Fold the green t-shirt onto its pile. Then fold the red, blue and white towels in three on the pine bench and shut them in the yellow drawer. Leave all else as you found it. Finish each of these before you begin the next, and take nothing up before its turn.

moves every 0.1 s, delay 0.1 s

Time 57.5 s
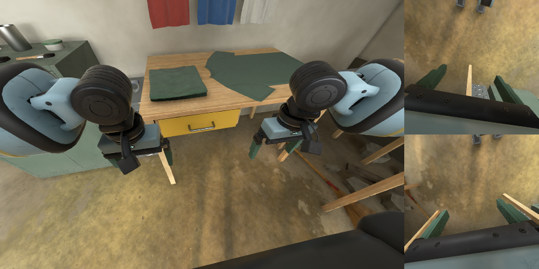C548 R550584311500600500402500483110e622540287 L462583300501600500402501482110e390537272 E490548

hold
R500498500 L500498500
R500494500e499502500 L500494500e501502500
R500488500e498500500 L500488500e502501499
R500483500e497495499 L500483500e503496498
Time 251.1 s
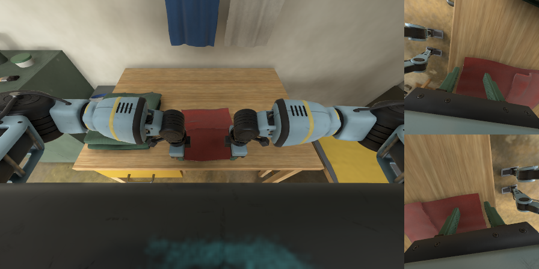C557 R530632317500600508500508400056e603559297 L477634316500600508500492600056e403558302 E500557

L500500500
hold
R500501500 L500501500
R500504500 L500504500499500500500
R500509500499500500500 L499509500
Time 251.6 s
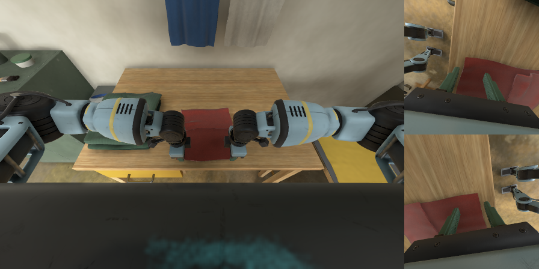C557 R530633316500600507500507400056e603560297 L477635316500600508500492600056e403558302 E500557

R501512500e498503500 L498512500
R501514500 L498513500
R500512500500499501500 L499511500
R500511499 L499510500
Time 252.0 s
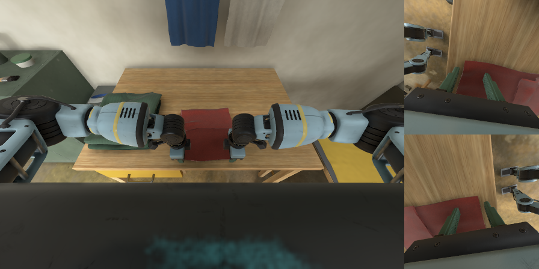C557 R530638317500600506500506400056e602561297 L476640316500600507500493600056e403560301 E500557

hold
L500502500
hold
L500500500
R500500500
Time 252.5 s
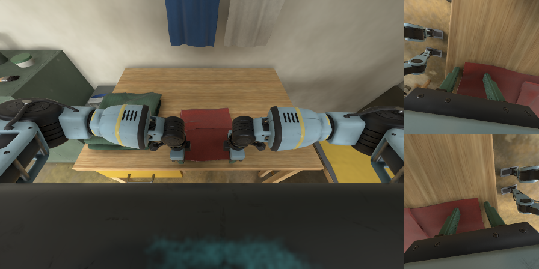C557 R530640316500600506500506400056e602563296 L476642316500600507500493600056e403562301 E500557

hold
R500501500 L500501500
R500502500 L500502500
R500503500 L500503500
R500503500 L500503500
R500503500 L500504500
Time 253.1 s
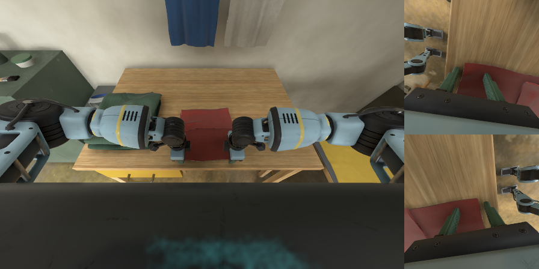C557 R531641316500600506500506400056e602563296 L476643316500600507500493600056e404562301 E500557

R500503500500500500493 L500504500500500500493
R500504500
R500503503501500500492 L500503502500500500489
hold
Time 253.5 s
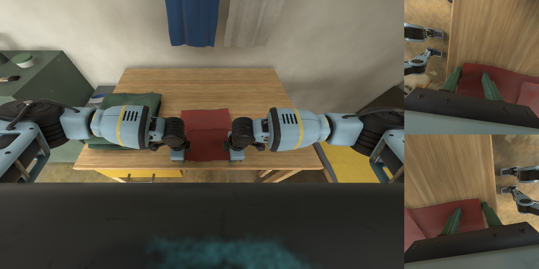C557 R530642316500600506501506400044e602564297 L476643316501600506500494600043e404562301 E500557

hold
hold
R500502502500500500490 L500503501500500500494
R500502502500500500490
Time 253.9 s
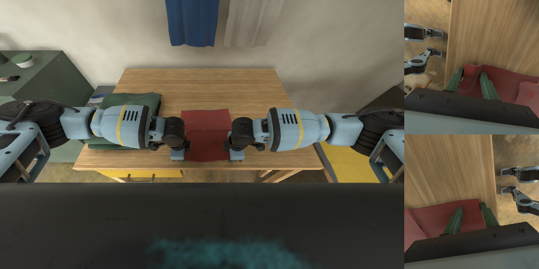C557 R530641317500600506501506400035e602564296 L476643317501600507500493600036e404562301 E500557

L500503500500500500497
R500503500500500500503 L499503500500500500490
R500503500500500500496 L499503499499500500495
hold
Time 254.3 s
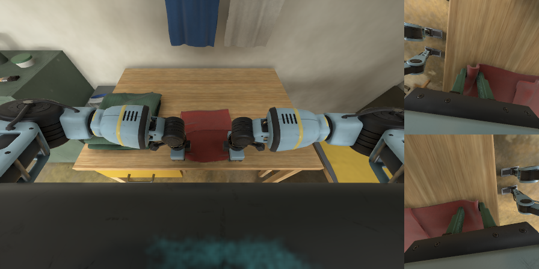C557 R530641317500600507501507400035e601564296 L476643317501600507500493600026e404562301 E500557

R500502500500500500497 L499504499
hold
R501503499499500500494 L499503499499500501493
hold
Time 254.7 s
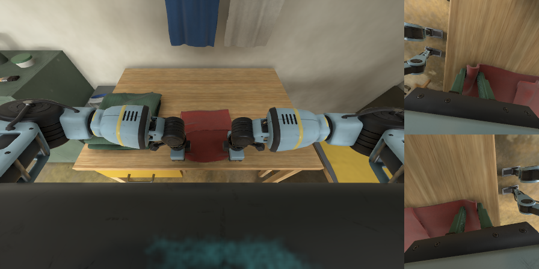C557 R530641317500600508501508400022e601564296 L476643317501600507500493600028e404562301 E500557

hold
L500504498
hold
hold
R501504499
hold
hold
R501503499
hold
hold
L500503498
hold
hold
L499504499
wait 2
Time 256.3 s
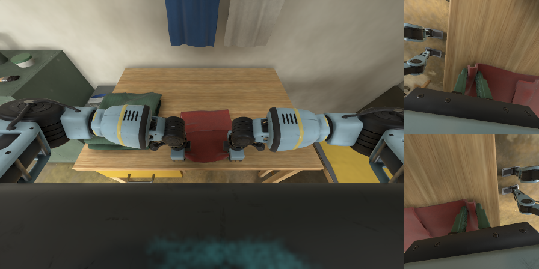C557 R530641317500600507501507400022e601564296 L476643317500600507500493600021e404562301 E500557

hold
hold
hold
R501504499
hold
hold
R501503499
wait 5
R501504499
hold
hold
hold
R501503499
hold
hold
hold
hold
R501504499
hold
hold
hold
R501503499
hold
hold
hold
hold
R501504499
hold
R501503499499501500490 L500503499499500500493
R501503499499501500490 L500504499
R501504499499500500490 L499504498
hold
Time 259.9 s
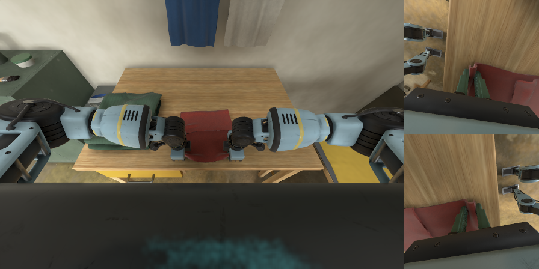C557 R530641317500600507500507400021e602564296 L476643317500600507500493600014e404562301 E500557

hold
hold
R501503498499500499487 L499504498499500500493
L499504498499500500493
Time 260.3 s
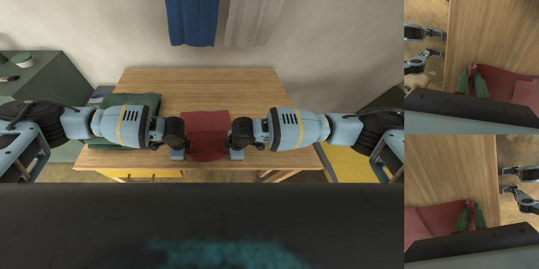C557 R530641317499600507500507400013e602564296 L476643317500600507500493600014e404562301 E500557

R500504498
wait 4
R500503498
hold
hold
hold
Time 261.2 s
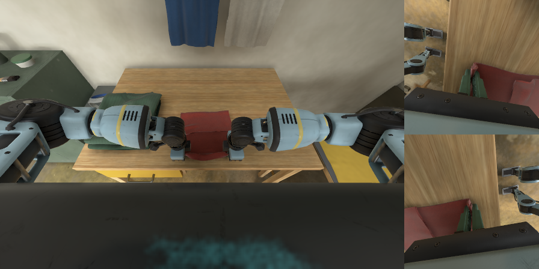C557 R530641317500600507501507400005e601564296 L476642317500600507500493600007e404562301 E500557

hold
L500503498
R501504498
L499504499
hold
R500503498
hold
hold
R501504499
hold
hold
hold
R501503498
hold
hold
R500504499
hold
hold
hold
R501503499
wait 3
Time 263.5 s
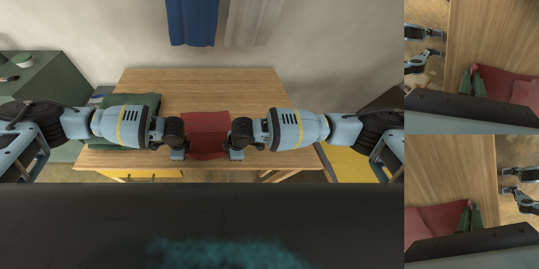C557 R530641317500600507501507400005e601564296 L476643317501600507500493600007e404562301 E500557

hold
R500504499
hold
hold
hold
R501503499
hold
hold
hold
hold
R500504499
hold
hold
hold
R501503499
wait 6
R500502496 L499502496
R500500493 L499501493
R501497489499501500500 L500498489
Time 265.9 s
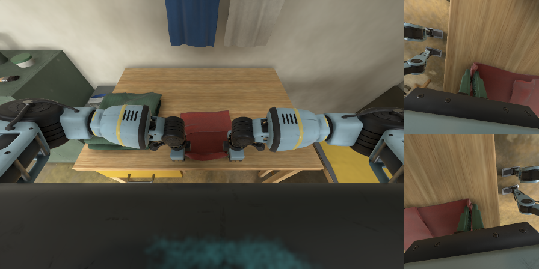C557 R530641317500600507501507400005e601564296 L476642316501600507500493600007e403562301 E500557

R501495485 L500495485
R500495481 L500495481
R500497479 L499497479
R500499478 L499499478
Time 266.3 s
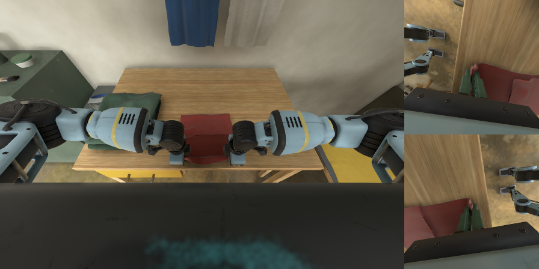C557 R530639310500600507500507400005e603564295 L476641310501600506500494600006e402562300 E500557

R500499477499500500500 L500500478
R500499476 L500500476
R500499475 L500499476500500501500
R500499473e501503498 L500499475
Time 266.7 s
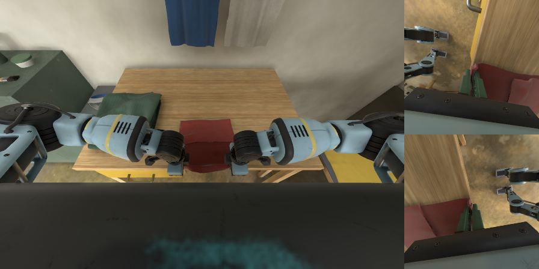C557 R530639301500600506500506400005e605565294 L476640301501600506500494600006e401564299 E500557

R500500473e500503499 L500500474
R500500473 L500501473
R500500474 L500501475e503505500
R500499481 L500500482
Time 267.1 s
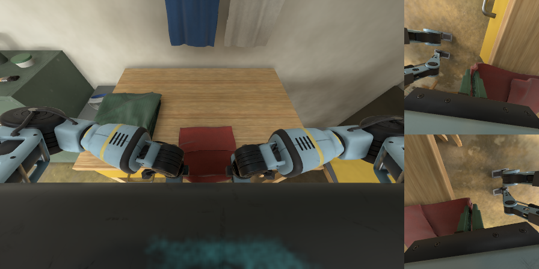C557 R530638289500600506500506400005e605567293 L476640289500600506500494600006e402567298 E500557

R500500488 L500500488
R500501494
L500500498
hold
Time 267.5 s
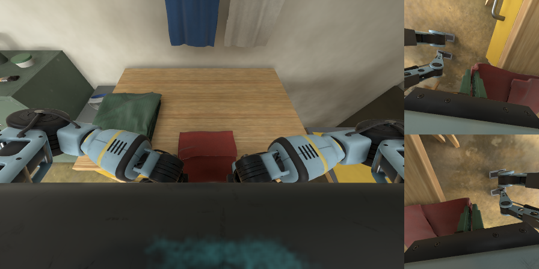C557 R530638283500600506500506400005e605569292 L476640284500600506500494600006e403568299 E500557

L500500500
hold
R500498501499500500500 L500499501
R500496501 L500497501499500500500
R500493503497500500500 L500493503497500500500
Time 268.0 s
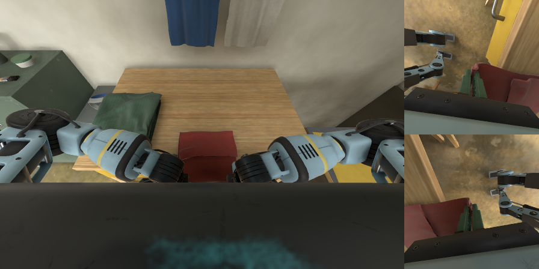C557 R530638284500600505500505400005e605569292 L477639284500600506500494600006e403568299 E500557

R500490505496500500500 L500490505496500500500
R500486509494500500500 L500486508494500500500
R501483512493500500500 L500483510493500500500
R500482516492500500500 L500481514492500500500
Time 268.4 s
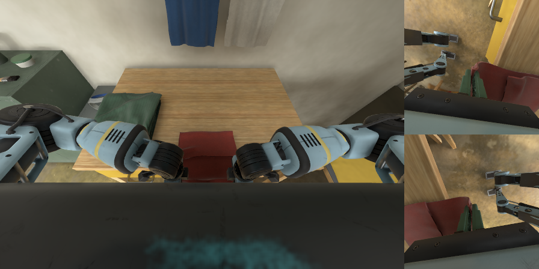C557 R530633286500600499500499400005e605566293 L476634286500600499500501600006e402564299 E500557

R500482519492500500500 L500482518492500500500
R500483522492500500500 L501483521492500500500
R500484524492500500500 L501484523492499500500
R500487526492500500500 L501486525492499499500
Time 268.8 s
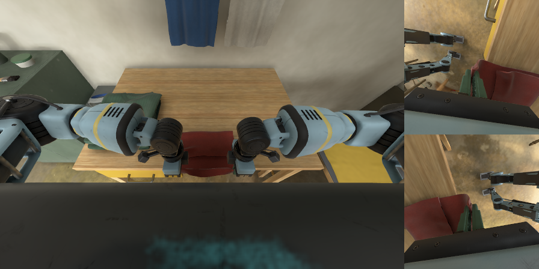C557 R530625295500599487500487401005e606560295 L477627295500599487500513599006e400559300 E500557

R500489528492500499500 L500489526492500499500e503492503
R501492529492500499500 L500492528491500500500e507493505
R500494530492500500500 L501494529492500500500e510496505
R500498531492501500500 L501497529492500500500e512500505
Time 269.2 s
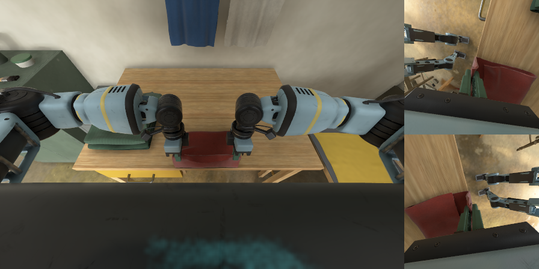C557 R531620307500597475500475403005e603556297 L476622306501597475499525597006e402555301 E500557

R500500531492500500500 L500500529492500500500e514502505
R501504529492500500500 L500503528492500500500e516504506
R500506528492500500500 L501505528492500500500e519505506
R500509526492500499500 L501508526492500500500e522507505
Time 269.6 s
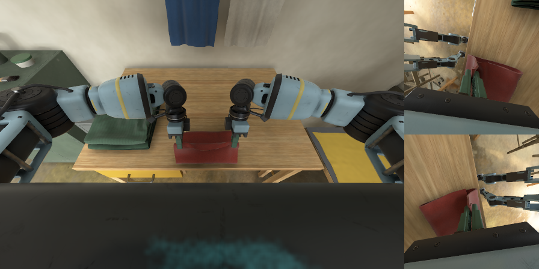C557 R531621319500593463500463407005e596557301 L476623318501593463500537593006e407556304 E500557

R500510525492500499500 L500510525493500500500e523508505
R500514523493500499500 L500513522493500500500e525509504
R500516520493500500500 L500516519492500500500
R501515517493500500500 L501515517493500500500
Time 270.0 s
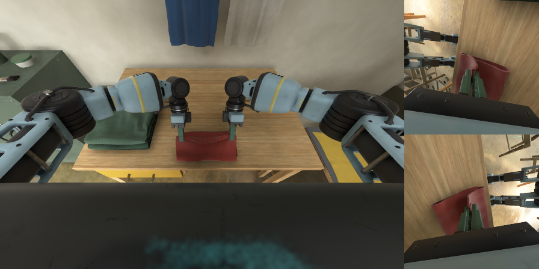C557 R530626330500588452500452412005e585560304 L477628328501588452500548588006e418560306 E500557

R501517513493500500500 L501517513493500500500
R500514510494500499500 L500514510495500500500
R500511506495500499500 L500511507496500500500
R500507503 L500507504
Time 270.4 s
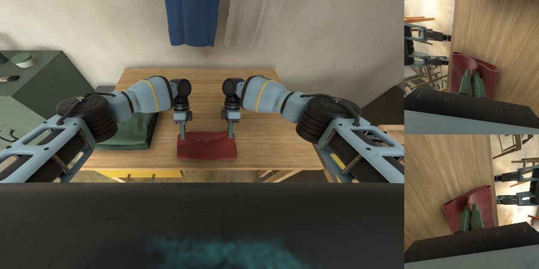C557 R530632335500582443500443418005e573565306 L476634333501582443500557582006e430564306 E500557

R500505501499500500500 L500505502499500500500
hold
R500501500499500500500
hold
